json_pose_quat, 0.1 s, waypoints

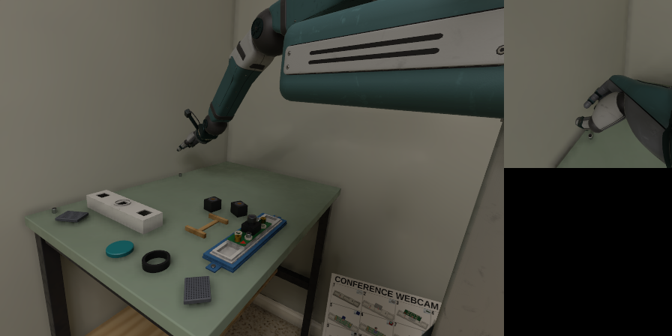R 866 55 925, 55 55 -63, 71 -70 0, 12, tips 15 28 125, 15 66 125, 6 43 74. Base. Camera -107 387 1133, 79 -55 -26, -55 -83 8
{"arm": {"position": [0.866, 0.055, 0.925], "rotation": [0.166, -0.832, -0.348, -0.399], "gripper": 0.012, "thumb": [0.015, 0.028, 0.125], "index": [0.015, 0.066, 0.125], "middle": [0.006, 0.043, 0.074]}, "base": [0.000, 0.000, 0.000]}

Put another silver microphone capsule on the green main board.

{"arm": {"position": [0.866, 0.055, 0.884], "rotation": [0.166, -0.832, -0.349, -0.398], "thumb": [0.015, 0.028, 0.124], "index": [0.015, 0.065, 0.125], "middle": [0.006, 0.044, 0.072]}, "base": [0.000, 0.000, 0.001]}
